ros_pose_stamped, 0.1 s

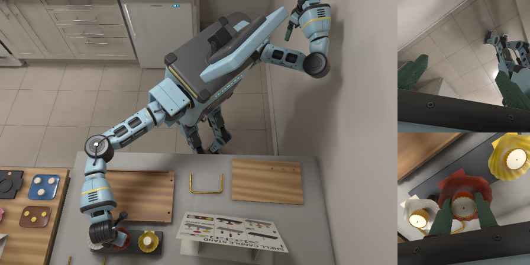R 251 -754 161, -1 0 -100, 90 44 0, 34. L 130 476 374, -1 0 -100, 0 -100 0, 110. Base. Camera 591 -582 1378, -34 30 -89, 69 73 -2
right_pose: {position: {x: 0.2515, y: -0.7542, z: 0.1611}, orientation: {x: -0.530, y: -0.848, z: 0.001, w: 0.003}}
right_gripper: {position: 0.0345}
left_pose: {position: {x: 0.1302, y: 0.4765, z: 0.3743}, orientation: {x: 1.000, y: -0.001, z: -0.006, w: 0.002}}
left_gripper: {position: 0.1100}
base: {forward: 0.0000, left: 0.0000, turn_left: 0.000}

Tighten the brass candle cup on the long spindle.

right_pose: {position: {x: 0.2514, y: -0.7545, z: 0.1612}, orientation: {x: -0.713, y: -0.701, z: 0.000, w: 0.003}}
right_gripper: {position: 0.0247}
left_pose: {position: {x: 0.1303, y: 0.4766, z: 0.3743}, orientation: {x: 1.000, y: -0.001, z: -0.006, w: 0.002}}
